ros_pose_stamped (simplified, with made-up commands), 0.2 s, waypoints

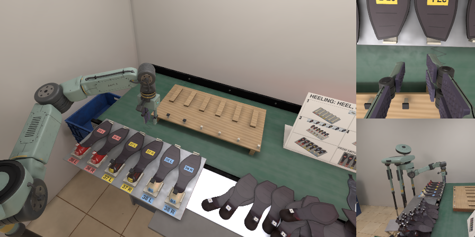R 753 60 145, -1 0 -100, -32 95 0, 32. Base. Camera 365 -450 783, 54 47 -70, 68 -73 3
pose: {position: {x: 0.7533, y: 0.0596, z: 0.1451}, orientation: {x: 0.161, y: -0.987, z: 0.002, w: 0.006}}
gripper: {position: 0.0322}
base: {forward: 0.0000, left: 0.0000, turn_left: 0.000}

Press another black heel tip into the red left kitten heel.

pose: {position: {x: 0.8478, y: 0.0736, z: 0.1379}, orientation: {x: 0.152, y: -0.988, z: -0.001, w: -0.002}}
base: {forward: 0.0007, left: 0.0002, turn_left: 0.000}
